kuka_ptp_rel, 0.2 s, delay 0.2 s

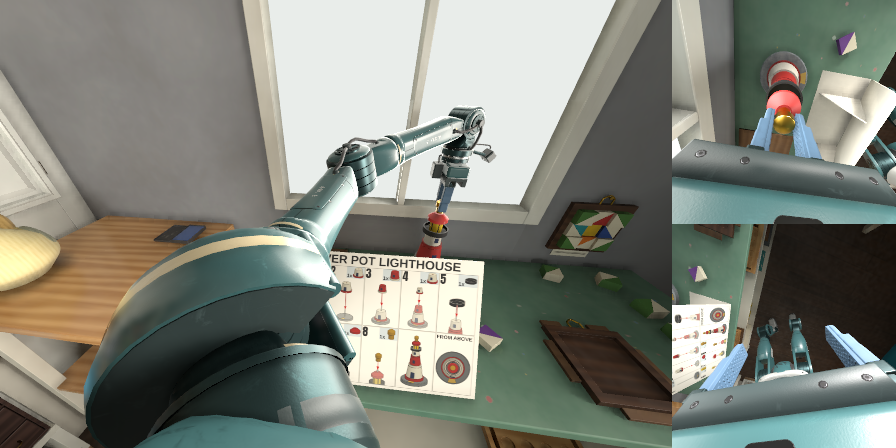R joints 112 28 -73 94 -67 115 -106, 402 -105 442, 0 0 -100, 0 -100 0, 110. L joints 100 48 -84 49 -93 105 -33, 557 461 310, -1 0 -100, -56 -83 1, 26. Torso joints 432. Base. Head 65 31. Camera 66 81 583, 36 78 -52, 91 -42 0

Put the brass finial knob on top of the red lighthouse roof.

R: PTP_REL {A1 0.10, A2 -0.06, A3 0.04, A4 -0.11, A5 0.06, A6 0.08, A7 0.01}
L: PTP_REL {A1 1.45, A2 0.49, A3 -2.99, A4 0.44, A5 2.30, A6 -1.04, A7 -23.04}
L: GRIP(20.7)
SET_torso({t1 -0.8})
